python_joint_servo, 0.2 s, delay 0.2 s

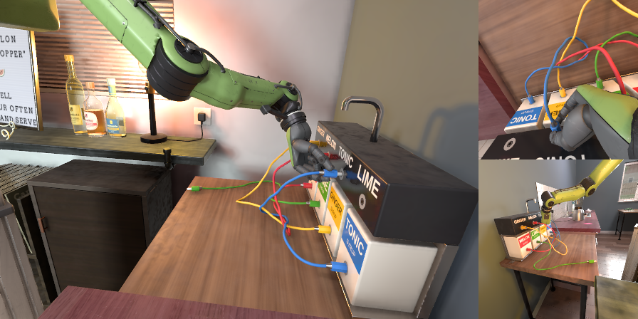R joints 11 44 65 -87 -74, 329 -658 195, -42 -89 -18, 17 12 -98, 4, tips 15 34 124, 16 62 125, 7 45 63, -10 43 56. Torso joints 934. Base. Camera -200 -742 393, 81 47 -34, 52 -85 5
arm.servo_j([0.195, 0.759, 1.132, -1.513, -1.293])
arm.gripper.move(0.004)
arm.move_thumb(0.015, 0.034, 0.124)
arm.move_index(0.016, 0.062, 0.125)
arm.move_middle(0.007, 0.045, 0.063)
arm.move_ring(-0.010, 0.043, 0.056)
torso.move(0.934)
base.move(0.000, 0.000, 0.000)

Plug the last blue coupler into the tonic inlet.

arm.servo_j([0.201, 0.758, 1.122, -1.505, -1.297])
arm.gripper.move(0.000)
arm.move_thumb(0.016, 0.056, 0.115)
arm.move_index(0.020, 0.039, 0.115)
